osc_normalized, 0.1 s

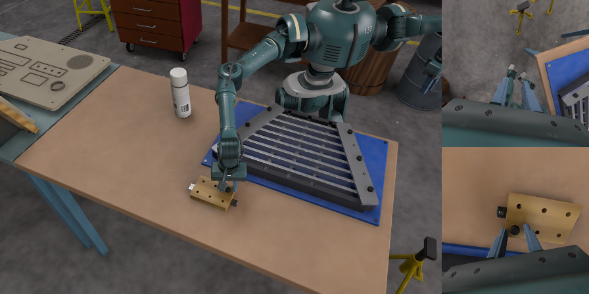R 514 -549 38, 0 0 -100, -20 -98 0, 34. L 325 246 208, 0 0 -100, 38 -92 0, 28. Base. Camera 1094 -680 936, -65 12 -75, 18 98 0

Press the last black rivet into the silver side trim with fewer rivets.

[-0.001, 0.001, 0.003, -0.016, -0.009, 0.001, 0.99, 0.000, 0.000, 0.000, 0.000, 0.000, 0.000, 0.49, 0.000, 0.000, 0.000]
